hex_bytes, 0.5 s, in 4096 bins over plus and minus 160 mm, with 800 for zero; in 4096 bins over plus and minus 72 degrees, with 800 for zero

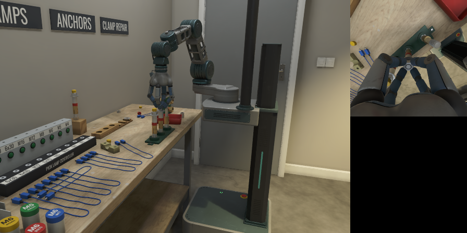R -64 294 1327, 0 100 0, 97 0 -25, 20, tips 0 -20 156, 19 0 157, 0 19 157, -20 0 157. Base. Camera 452, 0 26 97, 100 -1 0

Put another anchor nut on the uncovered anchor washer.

8037FF803806803E7AF6B8008008007F28007F7800800800800800800800800800
